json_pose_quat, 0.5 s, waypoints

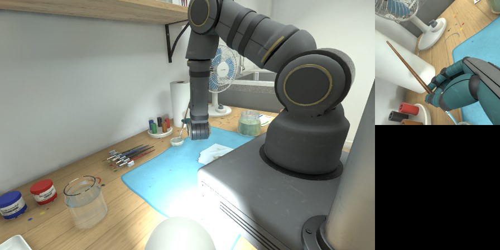R 524 -39 851, 99 10 -9, 6 -92 -40, 3, tips 13 32 104, 20 48 105, 6 47 106. Base. Camera -58 366 1128, 75 -54 -39, -60 -80 -6
{"arm": {"position": [0.524, -0.039, 0.851], "rotation": [0.171, -0.730, 0.114, -0.652], "gripper": 0.003, "thumb": [0.013, 0.032, 0.104], "index": [0.020, 0.048, 0.105], "middle": [0.006, 0.047, 0.106]}, "base": [0.000, 0.000, 0.000]}

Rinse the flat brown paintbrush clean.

{"arm": {"position": [0.526, -0.047, 0.851], "rotation": [0.171, -0.730, 0.114, -0.651], "gripper": 0.000, "thumb": [0.013, 0.038, 0.103], "index": [0.020, 0.045, 0.104], "middle": [0.005, 0.045, 0.105]}, "base": [-0.001, 0.000, 0.000]}
